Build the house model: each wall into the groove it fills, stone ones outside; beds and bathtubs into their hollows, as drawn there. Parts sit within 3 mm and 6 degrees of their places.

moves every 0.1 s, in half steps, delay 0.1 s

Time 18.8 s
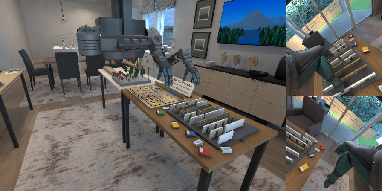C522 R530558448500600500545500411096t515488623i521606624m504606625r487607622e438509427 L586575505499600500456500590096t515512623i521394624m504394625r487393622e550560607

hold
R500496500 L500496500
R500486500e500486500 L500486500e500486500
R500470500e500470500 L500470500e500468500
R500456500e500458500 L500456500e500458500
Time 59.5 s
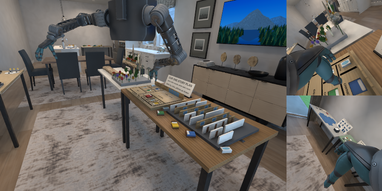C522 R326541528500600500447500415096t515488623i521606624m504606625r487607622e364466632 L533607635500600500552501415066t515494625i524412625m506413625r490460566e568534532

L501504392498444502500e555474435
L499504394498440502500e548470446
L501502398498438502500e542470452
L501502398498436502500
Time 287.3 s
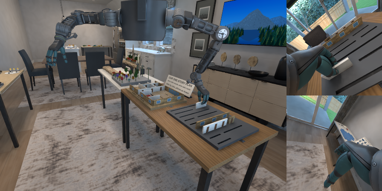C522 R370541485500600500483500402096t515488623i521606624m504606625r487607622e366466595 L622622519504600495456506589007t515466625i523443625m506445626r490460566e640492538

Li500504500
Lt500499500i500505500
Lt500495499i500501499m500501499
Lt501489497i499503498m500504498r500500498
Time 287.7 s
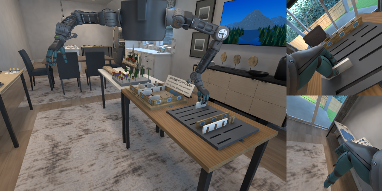C522 R370541485500600500483500402096t515488623i521606624m504606625r487607622e366466595 L622622519504600495456506589006t515467625i524447626m506445625r490460566e640492538

L500496500t502483494i498505497m500506497r500500497
L500482500t502485495
L498462500r500500497
L494434499t501487496i499507497r500500497
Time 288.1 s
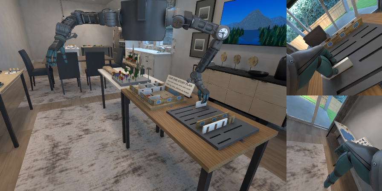C522 R370541485500600500483500402096t515488623i521606624m504606625r487607622e366466595 L622620519504600495456506589004t515464624i523446625m507446624r490460563e641491537

L484412495m499506497
L459412487r500500497
L432428482
L407458474i498506498r500499497
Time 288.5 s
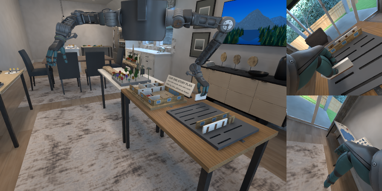C522 R370541485500600500483500402096t515488623i521606624m504606625r487607622e366466595 L616603517504600495456506589004t515464624i524446625m506446624r490460560e642478528

L397484469
L391498469
L391500469i499507497r500499498
L393500473
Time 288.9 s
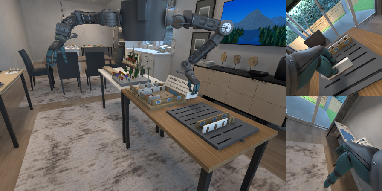C522 R370541485500600500483500402096t515488623i521606624m504606625r487607622e366466595 L592599510504600495456506589004t515464624i523446625m506446624r490458557e641488533

L392500479
L391500491
L390500503e455598542
L393500521500502502500
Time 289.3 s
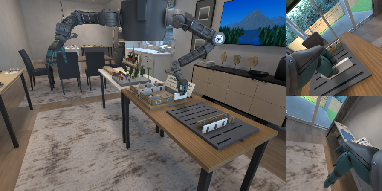C522 R370541485500600500483500402096t515488623i521606624m504606625r487607622e366466595 L571599507504600495456506590003t515464624i524446625m506446624r490458556e637502541

L397500535
L404500554
L414500570
L425502581
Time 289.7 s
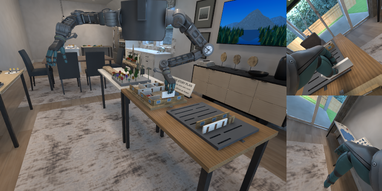C522 R370541485500600500483500402096t515488623i521606624m504606625r487607622e366466595 L549599516503600495457506590003t515464624i524446625m506446624r490458556e624521551

L433502588e444540551
L438502594e448530549
L442502597e448524551
L442502599e446518555
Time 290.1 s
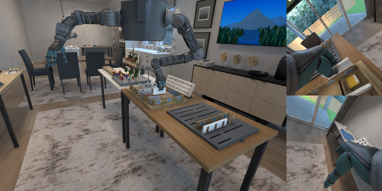C522 R370541485500600500483500402096t515488623i521606624m504606625r487607622e366466595 L534599535503600494457506590003t515464624i524446625m506446624r490458556e612530562

L444502597e446516553
L447508589e445504561
L456514578502500500500e449496565
L474520548e465496541
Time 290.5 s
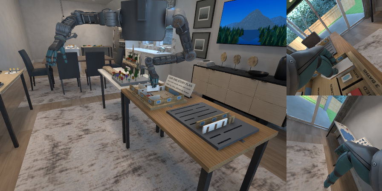C522 R370541485500600500483500402096t515488623i521606624m504606625r487607622e366466595 L522600554503600494458506590003t515464624i524446625m506446624r490458556e601533574

L492520519
L500514500
hold
hold
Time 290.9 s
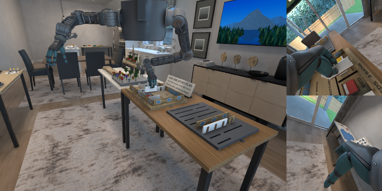C522 R370541485500600500483500402096t515488623i521606624m504606625r487607622e366466595 L520604559503600495458506590003t515464624i524446625m506446624r490458556e596532579

hold
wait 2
L500502500504498500500
L502506500508496497500
L500510500
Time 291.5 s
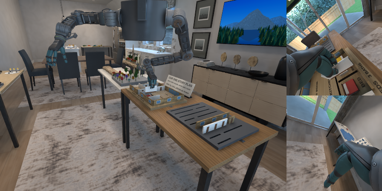C522 R370541485500600500483500402096t515488623i521606624m504606625r487607622e366466595 L520604558503600496457505590003t515464624i524446625m506446624r490458556e596532579

L500514500
L500526500
L500538498t502487496m500507497r500499500
L500546498
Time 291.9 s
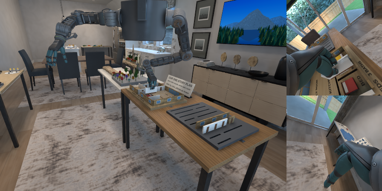C522 R370541485500600500483500402096t515488623i521606624m504606625r487607622e366466595 L520609559504600498456503590003t515464624i524446625m506446624r490458556e594533579

L500544500
L500532502
L500518500
hold
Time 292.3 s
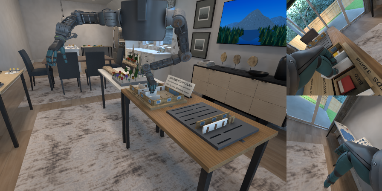C522 R370541485500600500483500402096t515488623i521606624m504606625r487607622e366466595 L520617559504600498456503590004t515464624i524446625m507446625r490457556e592535578

L500502500
hold
hold
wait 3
L498502500499502506500
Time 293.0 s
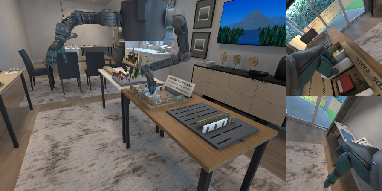C522 R370541485500600500483500402096t515488623i521606624m504606625r487607622e366466595 L520617558504600498456503590004t515464624i524446625m507446625r490457556e592535578

L498504500497502510500
L500506500
L500510500
L502510500
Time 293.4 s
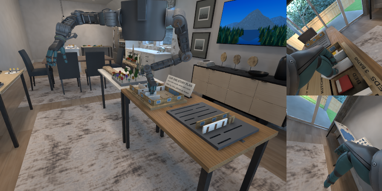C522 R370541485500600500483500402096t515488623i521606624m504606625r487607622e366466595 L520619559499600497457502590004t515464624i524446625m507446625r490457556e593535578

L504506500
L502506500502500498500
L498510500502500496500
L496510498503500494500
